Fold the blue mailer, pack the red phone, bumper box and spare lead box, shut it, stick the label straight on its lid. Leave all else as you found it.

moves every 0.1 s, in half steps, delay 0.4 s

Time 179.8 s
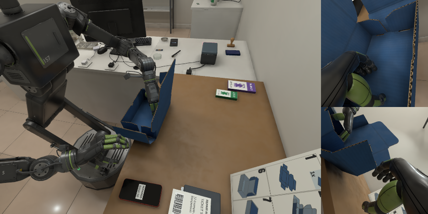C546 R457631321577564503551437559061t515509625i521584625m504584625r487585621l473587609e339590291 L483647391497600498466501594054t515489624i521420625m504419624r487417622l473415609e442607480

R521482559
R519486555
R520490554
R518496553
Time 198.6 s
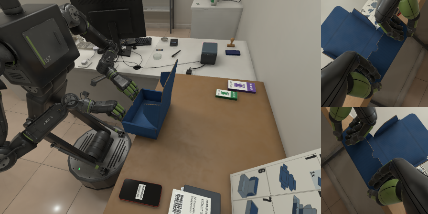C546 R445643375548587486587457525006t515536625i521557626m504557626r488558622l472560609e352623317 L455642407547587485443543570005t515463625i521444625m504443625r487443622l472441609e409619508

R519498496 L520498494
R522500495 L522498493
R536500493500504500500 L537498491498504499500
R550498490500508500500 L553498489498508499500
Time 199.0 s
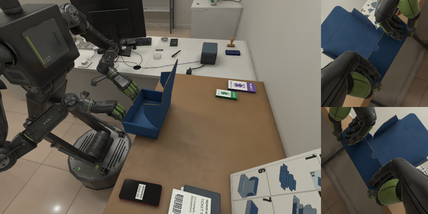C546 R446643374548587486587457525006t515536625i521557626m504557626r488558622l472560609e352623317 L456642407547587485443543570005t515463625i521444625m504443625r487443622l472441609e409619507

R557498490500510500500 L560500489500508500500
R558498488500510500500 L560500489500508500500e545476494
R563498484500508500500 L563498484500508500500
R567498477 L565498481
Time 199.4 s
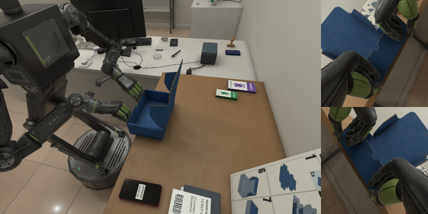C546 R453643373547587485587457523006t515536625i521557626m504557626r488557622l472560609e356623318 L463642405547587484445544571005t515463625i521444625m504443625r487443622l472441609e413618506

R570498474e551486495 L570498474500502500500
R571496472e550482492 L574498472
R571496472e550484497 L576498471
R571498472e548484500 L574498472
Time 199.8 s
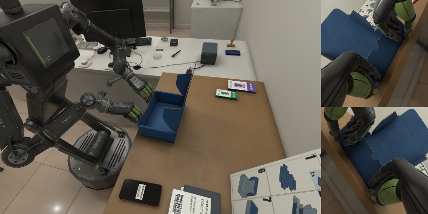C546 R467643370546587482589457518006t515536625i521557626m504557626r488557622l472560609e366625322 L477642402546587481449543574005t515463625i521443625m504443625r487443622l472441609e423613504

R572496473e549482501 L574496472
R572496473 L575496473
R571498472 L575498473
R574496472 L575498470
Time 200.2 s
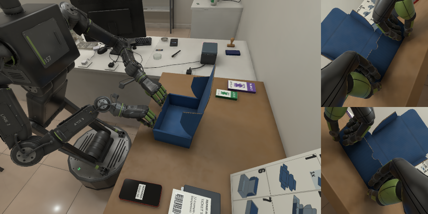C546 R483643364546587481589457518006t515536625i521557626m504557626r488558622l472560609e377622322 L494642396546587481449543574005t515463625i521443625m504443625r487443622l472441609e432610496

R571496472 L575498470
R571496472 L574496472
R564496475 L570496474
R558496478 L563498477
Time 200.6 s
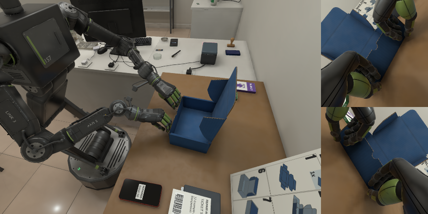C546 R500643358546587481589457518006t515536625i521557626m504557626r488557622l472560609e389618323 L512642390546587481449543574005t515463625i521443625m504443625r487443622l472441609e441606486

R548496481 L551496481
R532494488 L533492486501500498500
R492476504 L493474503
R456454519e479502474 L456454519e497504555
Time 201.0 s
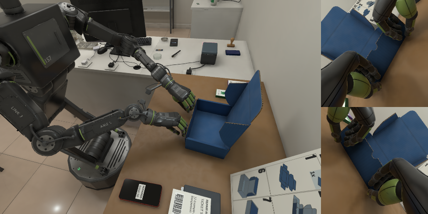C546 R515643352546587481589457518006t515536625i521557626m504557626r488557622l472560609e400612326 L528642384546587481449543574005t515463625i521443625m504443625r487443622l472441609e448599473

R451432520e480496468 L451434523
R461426513500498500500t500497500i500504500m500503500r500503500l500503500e492486468 L464426519t500504500i500496500m500495500r500496500l500496500
R464452496498486506500 L471446529498492503500
R459484483497472512500t500495500i500505500m500505500r500505500l500505500 L472474546496484507500t500505500i500495501m500495500r500495500l500495500
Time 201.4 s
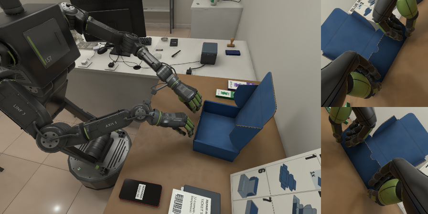C546 R519640351546587482589457518006t515536625i521557626m504557626r488558622l472560609e404609327 L532639382546587482449543575005t515463625i521443625m504443625r487443622l472441609e452594467

R450496474497466512500t500495500i500504500m500504500r500505500l500505500 L471488555497482508500t500505500i500494501m500495500r500495500l500495500
R444496473497464512500t500495500i500504500m500504500r500505500l500505500 L471486555497482508500t500505500i500495500m500495500r500495500l500495500
R438496471496464514500t500495500i500505500m500505500r500505500l500505500 L471484555497482508500t501507500i500493500m500494500r500493500l500494500
R436496470496464514500t500496500i500505500m500505500r500504500 L471486555497480508500t501504500i500496500r500496500l500496500
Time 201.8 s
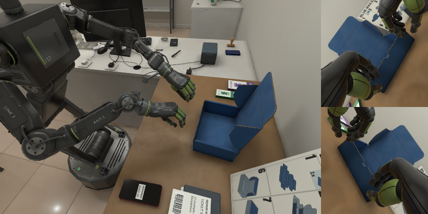C546 R509629352545588484588459525011t515534625i521560626m504560625r488560622l472562609e401606318 L524627389546587482446543572012t515467625i521440625m504439625r487439622l472437609e451593479

R434496466496464514500t500494500i500506500m500506500r500505500l500505500 L473488556497480508500t500507500i500493500m500493500r500493500l500493500
R432498465496464514500r500504500 L471488555497482508500t500504500i500496500m500496500r500496500l500496500
R428498465496464514500t500493500i500506500m500506500r500506500l500506500 L473486556497482508500t500508500i500492500m500492500r500492500l500492500
R425498465496464514500t500496500 L473486556497480508500t500505500i500496500m500496500r501496500l500496500
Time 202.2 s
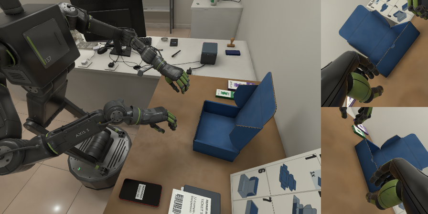C546 R497629346540591492582469549023t515528625i521566626m504566625r488567622l472569609e393596303 L518624401543589486434542562026t515474625i521432626m504433625r487432622l472430609e447596490

R425496465496464514500t500494500i500506500m500506500r500506500l500507500 L473486556497480508500t500509500i500492500m500492500r501492500l500493500e485490538
R425498465496466514500l500504500 L471486555497482508500t500504500i500497500m500497500r500496500l500496500
R425498465496466514500t500493500i500506500m500506500r500507500l501506500 L473486556498482506500t500508500i500492500m500492500r500492499l501495500
R427498466497464512500t500496500i500504500m500504500r500504500 L473488556497482508500t500504500i500496500m500496500r500496499l500496500
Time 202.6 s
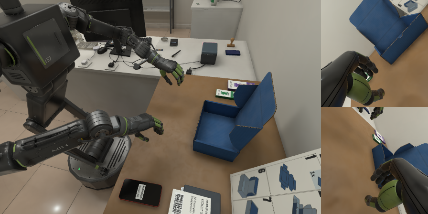C546 R482629338532595498568479570037t515521625i521573626m504573625r487573622l472575609e384585292 L511621413540591490423539551040t515480625i521425626m504425625r487425622l472422610e442597499

R428498465496464514500t500493500i500507500m500507500r500507500l500507500 L473488556497480508500t500509500i500491500m500491500r500492500l501493499
R429498466496464514500t500496500i500504500m500504500r500504500l500504500 L471486555497480508500t500505500i500495500m500495500r500495500l500495499
R432500469496464514500t500493500i500507500m500507500r500507500l500505499 L474486555497482508500t500509500i500492500m500491500r500491500l500494498
R436500470496466514500 L474486555497482508500m500494500l500496499
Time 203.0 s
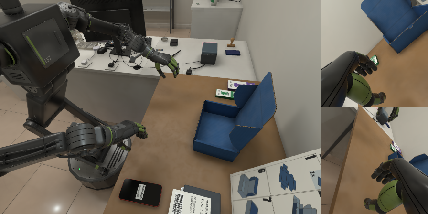C546 R465629331523597501550487586050t515515625i521579626m504579626r487580622l472582609e374580287 L505619425536593493415536538055t515488625i521418626m504418625r488417622l473416610e438595507

R439498472495466516500t501493500i500507500m500507500r500507500l500504499 L473488556497480508500t500509500i500492500m500492500r500492500l500494498
R443498474495464516500t501494500i500505500m500505500r500505500 L472486558497480508500t500507500i500493500m500494500r500494500l500494498
R449498476496464514500t500493500i500506500m500506500r500506500l500504499 L472488558497482508500t500507500i500493500m500493500r500493500l500493497
R455498480496468514500l500505498 L475488553498482506500e480472535
